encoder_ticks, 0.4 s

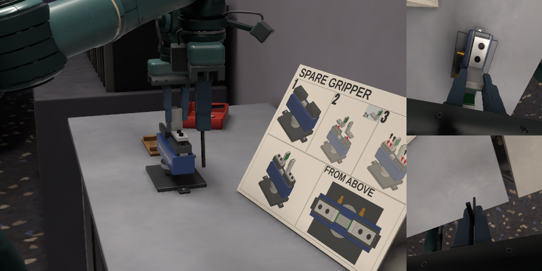R joints 118 75 -103 111 -79 100 -134, 390 -362 271, 1 0 -100, -17 -99 0, 5. L joints 107 20 -115 96 -75 70 -20, 452 57 156, 1 0 -100, -100 1 -1, 23. Torso joints 405. Base. Camera 144 -1207 541, 27 91 -31, 96 -28 0
3388,2898,873,3315,1154,3183,527,5,3270,2276,740,3146,1191,2844,1820,23,405,0,0,2048

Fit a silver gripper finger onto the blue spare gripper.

3388,2899,873,3315,1154,3183,527,0,3258,2273,733,3145,1180,2833,1823,0,405,0,0,2048
